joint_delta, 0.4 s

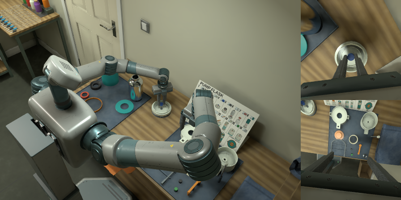R joints -12 124 15 123 119 -72 37, 436 -417 389, 0 0 -100, 0 -100 0, 128. L joints 76 7 -92 59 80 -80 114, 713 16 66, 0 0 -100, 87 -49 0, 26. Torso joints 784. Base. Camera -221 -744 1393, 50 46 -73, 69 -72 1

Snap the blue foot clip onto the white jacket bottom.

L486490486495497524514474 B500500500
